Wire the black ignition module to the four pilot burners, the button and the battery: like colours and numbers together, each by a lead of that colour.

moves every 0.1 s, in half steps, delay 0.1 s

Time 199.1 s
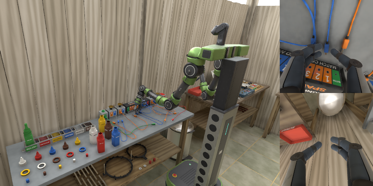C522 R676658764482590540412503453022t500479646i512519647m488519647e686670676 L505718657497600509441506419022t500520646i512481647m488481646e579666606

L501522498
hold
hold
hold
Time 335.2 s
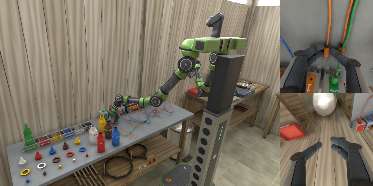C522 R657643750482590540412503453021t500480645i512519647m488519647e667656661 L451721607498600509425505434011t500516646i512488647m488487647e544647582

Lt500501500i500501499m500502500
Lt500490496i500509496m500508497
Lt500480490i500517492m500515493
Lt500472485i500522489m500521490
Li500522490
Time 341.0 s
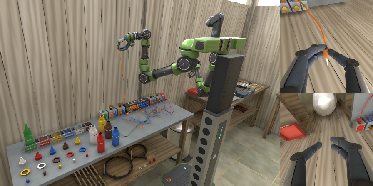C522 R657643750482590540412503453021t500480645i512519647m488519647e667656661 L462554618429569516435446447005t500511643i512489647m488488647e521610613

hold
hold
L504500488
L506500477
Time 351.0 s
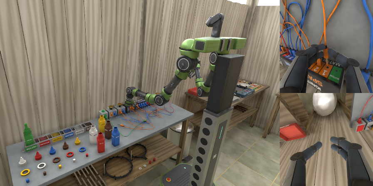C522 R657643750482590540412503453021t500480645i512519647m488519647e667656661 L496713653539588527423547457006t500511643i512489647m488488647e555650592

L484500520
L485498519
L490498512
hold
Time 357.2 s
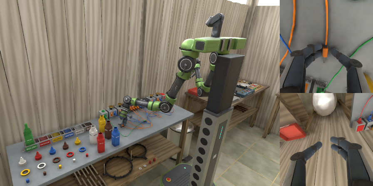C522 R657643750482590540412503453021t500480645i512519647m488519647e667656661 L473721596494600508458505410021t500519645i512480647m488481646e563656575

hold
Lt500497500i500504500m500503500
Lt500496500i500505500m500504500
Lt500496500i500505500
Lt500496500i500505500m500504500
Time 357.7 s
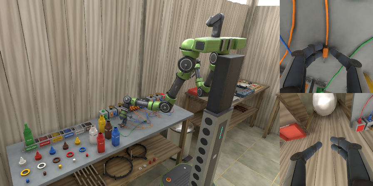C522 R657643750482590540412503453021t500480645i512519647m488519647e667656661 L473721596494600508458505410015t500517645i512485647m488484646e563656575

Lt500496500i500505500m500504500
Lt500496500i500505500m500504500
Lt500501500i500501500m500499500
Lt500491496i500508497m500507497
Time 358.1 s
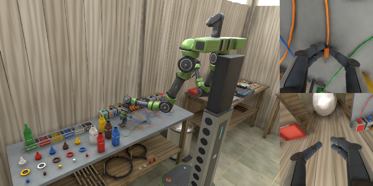C522 R657643750482590540412503453021t500480645i512519647m488519647e667656661 L473721596494600508457505410011t500516646i512488647m488487647e563656575

Lt500481491i500515493m500514494
Lt500474486i500520490m500520491
L504500498
L505488497
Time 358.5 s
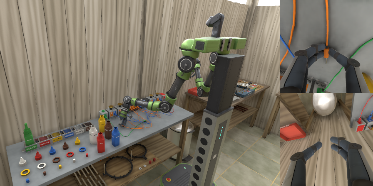C522 R657643750482590540412503453021t500480645i512519647m488519647e667656661 L473722597494599508457505410006t500512643i512489646m488488646e563656575

L509474495t500478488
L513458493t500483492i500515493m500514494
L518452491t500485493i500513494m500513494
L518456491
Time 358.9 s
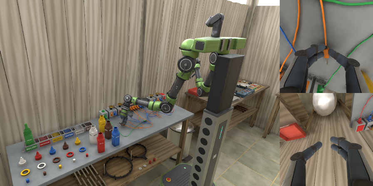C522 R657643750482590540412503453021t500480645i512519647m488519647e667656661 L475715596494599508457505410006t500512643i512489646m488488646e565657574

L513466493
L508480496
hold
hold
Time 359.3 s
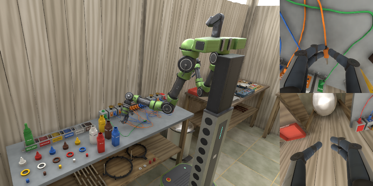C522 R657643750482590540412503453021t500480645i512519647m488519647e667656661 L476712595494599508457505410006t500512643i512489646m488488646e567657573

L501498498
hold
L500496500
L490482510500502500500
L478468521501504498500
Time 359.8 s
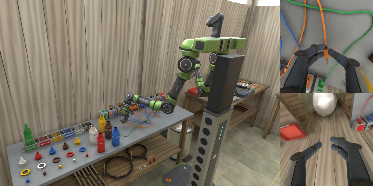C522 R657643750482590540412503453021t500480645i512519647m488519647e667656661 L476711595494599508457505410006t500512643i512489646m488488646e566657574

L462464534505514497500
L453470539509526495500
L452482541513536493500
L454492538515540491500
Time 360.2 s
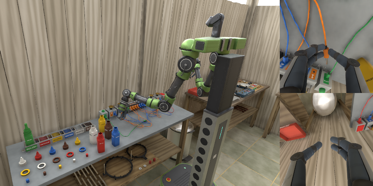C522 R657643750482590540412503453021t500480645i512519647m488519647e667656661 L468706602499599513446510416006t500512643i512489646m488488646e558654577

L458496536515542491500
L458498536515542491500
L458500536514542489500t500482492i500516493m500515494
L458504536513540487500t500484492i500515493m500514494
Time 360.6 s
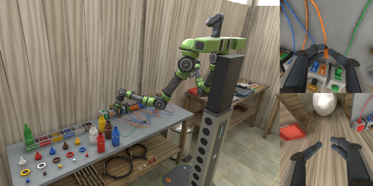C522 R657643750482590540412503453021t500480645i512519647m488519647e667656661 L460706610511597521426523437006t500512643i512489646m488488646e549650579

L459516538512536489500t500481491i500517492m500516493
L461530538509530492500t500479489i500519491m500518492
L470538530t500478488m500519491
L481538521501508498500
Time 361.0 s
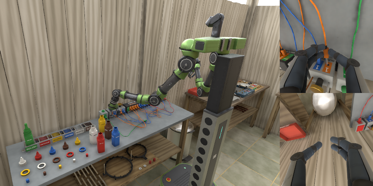C522 R657643750482590540412503453021t500480645i512519647m488519647e667656661 L454710616520595523418529450006t500512643i512489646m488488646e538644582

L493524512
L499510504t500480490i500518492m500517492
Lt500485494i500514494m500513495
L503500500502500501500
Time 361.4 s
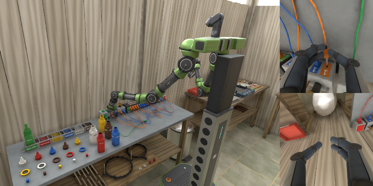C522 R657643750482590540412503453021t500480645i512519647m488519647e667656661 L453714617520595523418529451006t500512643i512489646m488488646e536642584

hold
hold
L495498506
L487496516498500499500
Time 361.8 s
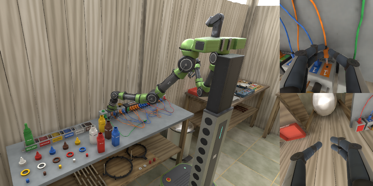C522 R657643750482590540412503453021t500480645i512519647m488519647e667656661 L453714618520595523418529451007t500512644i512489646m488488646e536642584

L482496522
L485496521
L491498514
hold
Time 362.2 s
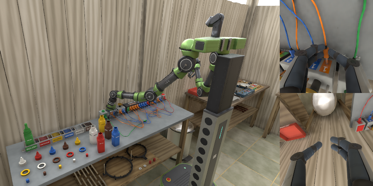C522 R657643750482590540412503453021t500480645i512519647m488519647e667656661 L449714621521595523418530451006t500512644i512489646m488488646e532638586

hold
hold
hold
L495498506
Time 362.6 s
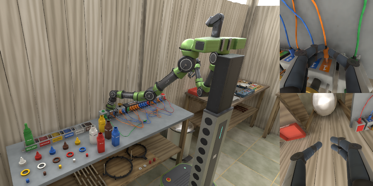C522 R657643750482590540412503453021t500480645i512519647m488519647e667656661 L449714621521595523418529451006t500512644i512489646m488488646e532637587

L487498516
L481498523t500483492i500515493m500514494
L477496528t500481490i500517492m500516493
L479498526t500479489i500519491m500518492
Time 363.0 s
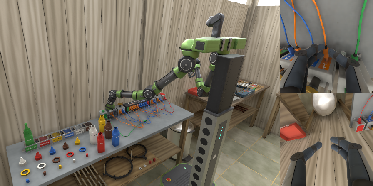C522 R657643749482590540412503453021t500480645i512519647m488519647e667656661 L448714623521595522418530451006t500511643i512488646m488487646e527633589

L476496530t500478488i500521490m500520491
L481498526
L489496517
L498496506
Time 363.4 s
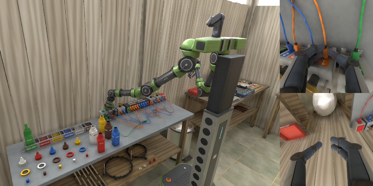C522 R657643749482590540412503453021t500480645i512519647m488519647e667656661 L446714625522595522418530451006t500510643i512488646m488487646e524628591

L505496497
L507496495
hold
L507498498
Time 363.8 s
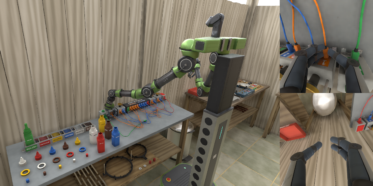C522 R657643750482590540412504453021t500480645i512519647m488519647e667656662 L446714625521595522418529451006t500511643i512488646m488487646e526632590

hold
hold
Lt500479489
Lt500486493i500514494m500514494
Lt500499499i500502498m500503498
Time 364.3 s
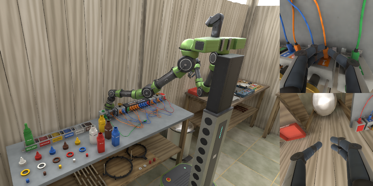C522 R657643750482590540412503453021t500480645i512519647m488519647e667656661 L446714625521595523418529451006t500511643i512488646m488487646e527633590

Lt500508502i500494500m500495500
Lt500509503i500492501m500493501
Lt500509503i500492501m500493501
L501494498t500504501i500496501m500496501
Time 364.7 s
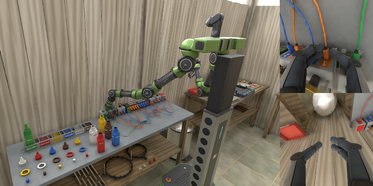C522 R657643750482590540412503453021t500480645i512519647m488519647e667656661 L447714625521595523418529451021t500520646i512482647m488482647e527633589

L499480492t500501500i500499500m500499500
L500462484
L506444477t500499500
L510432475
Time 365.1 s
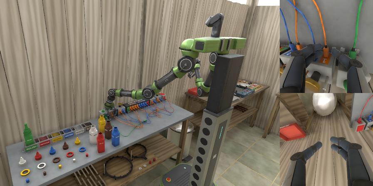C522 R657643750482590540412503453021t500480645i512519647m488519647e667656661 L446709623520595523418529451023t500521646i512481647m488481647e529635588

L511436480
L507450488
L504470495
hold
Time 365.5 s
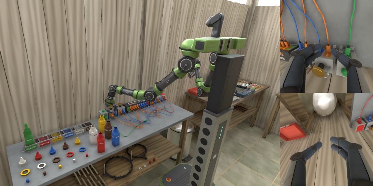C522 R657643750482590540412503453021t500480645i512519647m488519647e667656661 L448699620520595523418529451022t500520646i512481647m488481647e532638586

hold
hold
L503498500
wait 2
L503498500
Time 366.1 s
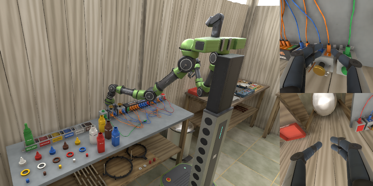C522 R657643750482590540412503453021t500480645i512519647m488519647e667656661 L448699621521595523418529451022t500520646i512481647m488481647e532638586

L504498501
hold
hold
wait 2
B500508500
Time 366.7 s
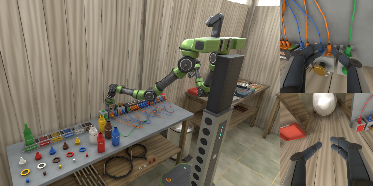C522 R657643750482590540412503453021t500480645i512519647m488519647e667656661 L448699621521595523418529451022t500520646i512481647m488481647e532638586

L501498498 B500521500
B500535500
B500546500
B500553500
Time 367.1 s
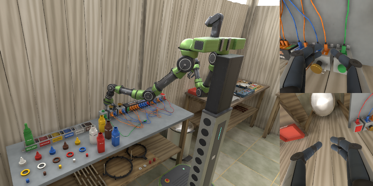C522 R651644744482590540412503453021t500480645i512519647m488519647e657656653 L441698615520595522418529451022t500520646i512481647m488481647e521638578

B500554500
B500549500
B500539500
B500526500
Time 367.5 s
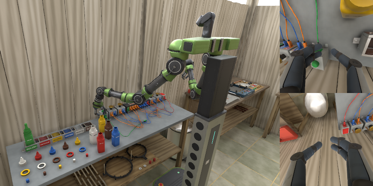C522 R631642728483590540412504453021t500480645i512519647m488519647e641656640 L421700600521595523418530451022t500520646i512481647m488481647e505638565

B500511500
hold
hold
hold
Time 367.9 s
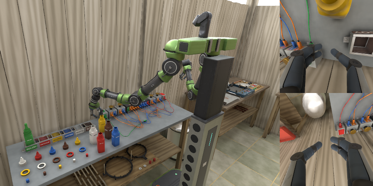C522 R629643727482590540412503453021t500480645i512519647m488519647e639656638 L419699598521595523418529451022t500520646i512481647m488481647e504638563

hold
hold
hold
hold
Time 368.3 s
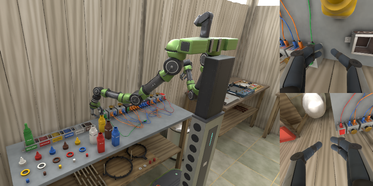C522 R628643726482590540412504453021t500480645i512519647m488519647e639656638 L419699598521595523418530451022t500520646i512481647m488481647e503638563

hold
hold
L522498505499506502500
L544500510499514502500
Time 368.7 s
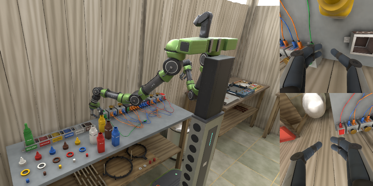C522 R629643727482590540412503453021t500480645i512519647m488519647e639656638 L419699598521595523418529451022t500520646i512481647m488481647e504638563

L577504516499526504500
L602502523498536506500
L621504528497542507500
L628504529497544507500
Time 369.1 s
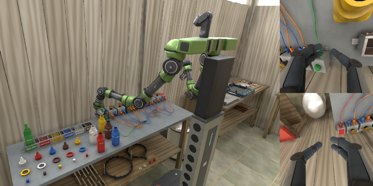C522 R628643726482590540412504453021t500480645i512519647m488519647e639656638 L432700601521596518410526465022t500520646i512481647m488481647e518648561

L630504530498546509500
L630506530499546507500
L630506530499546507500
L629506528499544507500
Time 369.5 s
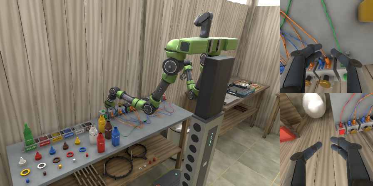C522 R629643727482590540412503453021t500480645i512519647m488519647e639656638 L455701606520597511403521490022t500520646i512481647m488481647e536656557

L629506528501544508500
L628506529502546507500
L630506530502546507500
L630506530502546507500
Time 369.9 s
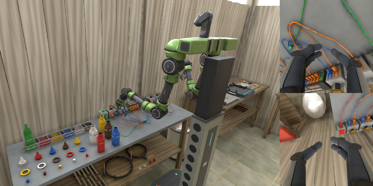C522 R629643727482590540412503453021t500480645i512519647m488519647e639656638 L478702612517598505403515517022t500520646i512481647m488481647e552659549

L629506528502544507500
L629506528505544507500
L628506529505546507500
L627506528506544505500
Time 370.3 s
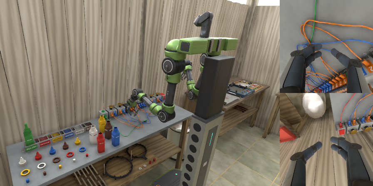C522 R629643727482590540412503453021t500480645i512519647m488519647e639656638 L500703617513599503410510543022t500520646i512481647m488481647e562660539

L616504525505542504500
L602504521505536504500
L574502516503526503500
L548502511504516501500
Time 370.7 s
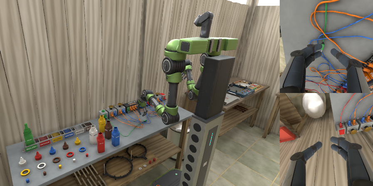C522 R629643727482590540412503453021t500480645i512519647m488519647e639656638 L520704622509600502424506564022t500520646i512481647m488481647e565659531

L523502503503508500500
hold
hold
hold
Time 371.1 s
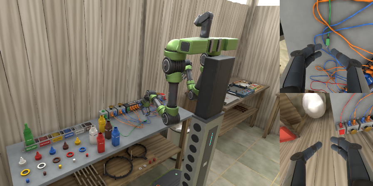C522 R629643727482590540412503453021t500480645i512519647m488519647e639656638 L524704623509600503427505568022t500520646i512481647m488481647e565659530

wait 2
L498498496
hold
L498500496
hold
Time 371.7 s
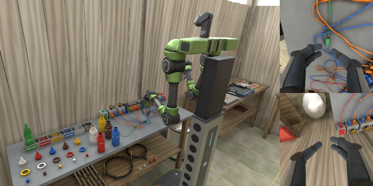C522 R629643727482590540412503453021t500480645i512519647m488519647e639656638 L524704622509600503427505568022t500520646i512481647m488481647e565659530

hold
hold
L500514497
L500532497
L498550496
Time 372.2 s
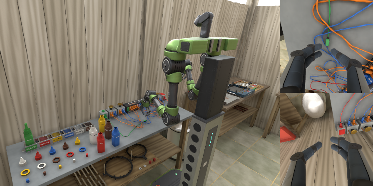C522 R629643727482590540412503453021t500480645i512519647m488519647e639656638 L524706622509600503427505568022t500520646i512481647m488481647e565659530

L498560496499498502500
L498560496
L500554497
L500544497500500500500
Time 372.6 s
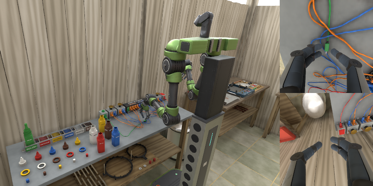C522 R629643727482590540412503453021t500480645i512519647m488519647e639656638 L523716622509600502426505567022t500520646i512481647m488481647e565659529

L500534497
L501520498
hold
hold
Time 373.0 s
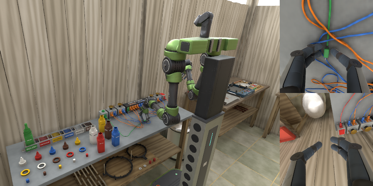C522 R629643727482590540412503453021t500480645i512519647m488519647e639656638 L523721622509600502426505568022t500519646i512481647m488481647e565659530

Lt500501500
Li500501500
Lt500496500i500505500m500504500
Lm500505500
Lt500495500i500505500m500505500
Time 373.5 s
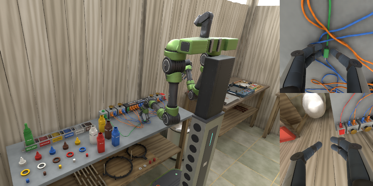C522 R629643727482590540412503453021t500480645i512519647m488519647e639656638 L523721622508600502426505568016t500517645i512484647m488484647e565659530

Lt500495500i500506500m500505500
Lt500495500i500505500m500506500
Lt500500501i500506500
Lt500501500i500501500m500507500
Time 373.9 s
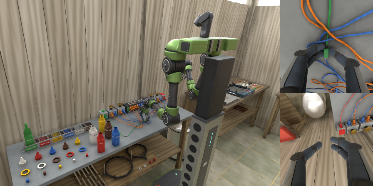C522 R629643727482590540412503453021t500480645i512519647m488519647e639656638 L524721622509600502427505568011t500515646i512487647m488486648e565659530

Li500500499m500507499
L500504497t500498499i500503499m500503499
Lt500488495i500510496m500510495
Lt500478490i500518493m500517492
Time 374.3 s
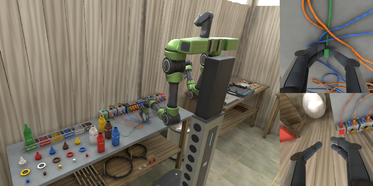C522 R629643727482590540412503453021t500480645i512519647m488519647e639656638 L524721622509600502427505568009t500514645i512489647m488488647e565659530

Lt500473485i500523489m500523489
L500500497
L498488496
L495476493
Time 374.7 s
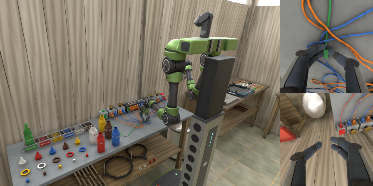C522 R629643727482590540412503453021t500480645i512519647m488519647e639656638 L523721622509600502426505568005t500512644i512490646m488488647e565659529

L490460490t500476487
L488452483
L490456484
L493466487
